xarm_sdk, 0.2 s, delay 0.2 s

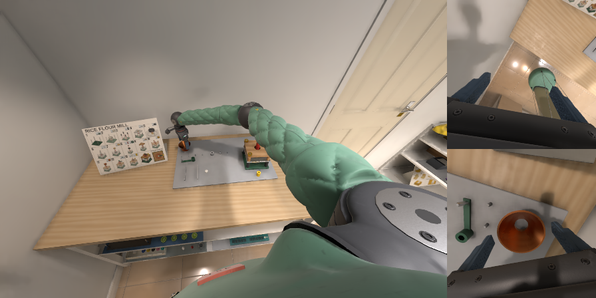R 975 -127 73, 0 0 -100, 98 19 0, 106. L 589 558 632, 0 0 -100, 0 -100 0, 110. Base. Head -26 45. Camera 139 -30 811, 63 -32 -71, -44 -90 1
right.set_servo_cartesian([975.2, -127.5, 73.4, -179.8, -0.1, 100.7])
right.set_gripper_position(819)
left.set_servo_cartesian([589.3, 557.8, 631.9, 179.9, 0.1, 0.0])
left.set_gripper_position(850)
base.move(0.0, 0.0, 0.0)
head.move(-26.2, 44.6)

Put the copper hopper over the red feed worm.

right.set_servo_cartesian([974.8, -127.5, 61.5, -179.9, -0.1, 100.8])
left.set_servo_cartesian([588.9, 556.7, 632.6, 179.9, 0.1, 0.0])
